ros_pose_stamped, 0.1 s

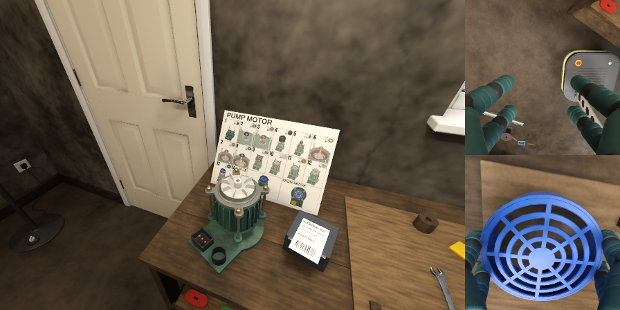R 95 -740 46, 0 0 -100, 35 94 0, 112, tips 19 -65 131, 19 64 131, -19 63 132, -19 -65 131. L 302 399 242, 0 0 -100, 0 -100 0, 56, tips 19 36 131, 19 -36 131, -19 -37 131, -19 36 131. Base. Head -9 35. Camera 138 -14 578, 81 -12 -57, -15 -99 0
right_pose: {position: {x: 0.0946, y: -0.7399, z: 0.0463}, orientation: {x: 0.176, y: 0.984, z: 0.001, w: 0.001}}
right_gripper: {position: 0.1117}
right_thumb: {thumb_x: 0.0190, thumb_y: -0.0652, thumb_z: 0.1306}
right_index: {index_x: 0.0186, index_y: 0.0641, index_z: 0.1314}
right_middle: {middle_x: -0.0186, middle_y: 0.0633, middle_z: 0.1318}
right_ring: {ring_x: -0.0186, ring_y: -0.0648, ring_z: 0.1311}
left_pose: {position: {x: 0.3023, y: 0.3993, z: 0.2417}, orientation: {x: 1.000, y: 0.001, z: 0.002, w: 0.001}}
left_gripper: {position: 0.0563}
left_thumb: {thumb_x: 0.0188, thumb_y: 0.0360, thumb_z: 0.1310}
left_index: {index_x: 0.0186, index_y: -0.0364, index_z: 0.1309}
left_middle: {middle_x: -0.0186, middle_y: -0.0365, middle_z: 0.1309}
left_ring: {ring_x: -0.0186, ring_y: 0.0363, ring_z: 0.1310}
base: {forward: 0.0000, left: 0.0000, turn_left: 0.000}
head: {pan: -0.149, tilt: 0.604}

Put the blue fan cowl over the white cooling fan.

right_pose: {position: {x: 0.0952, y: -0.7387, z: 0.0685}, orientation: {x: 0.176, y: 0.984, z: 0.000, w: 0.000}}
right_gripper: {position: 0.0986}
right_thumb: {thumb_x: 0.0185, thumb_y: -0.0493, thumb_z: 0.1353}
right_index: {index_x: 0.0186, index_y: 0.0383, index_z: 0.1368}
right_middle: {middle_x: -0.0186, middle_y: 0.0353, middle_z: 0.1372}
right_ring: {ring_x: -0.0186, ring_y: -0.0382, ring_z: 0.1365}
left_pose: {position: {x: 0.3024, y: 0.3989, z: 0.2419}, orientation: {x: 1.000, y: 0.001, z: 0.001, w: 0.001}}
left_gripper: {position: 0.0562}
left_thumb: {thumb_x: 0.0188, thumb_y: 0.0362, thumb_z: 0.1310}
left_index: {index_x: 0.0186, index_y: -0.0366, index_z: 0.1309}
left_middle: {middle_x: -0.0186, middle_y: -0.0367, middle_z: 0.1309}
left_ring: {ring_x: -0.0186, ring_y: 0.0361, ring_z: 0.1310}
base: {forward: 0.0000, left: -0.0001, turn_left: 0.000}
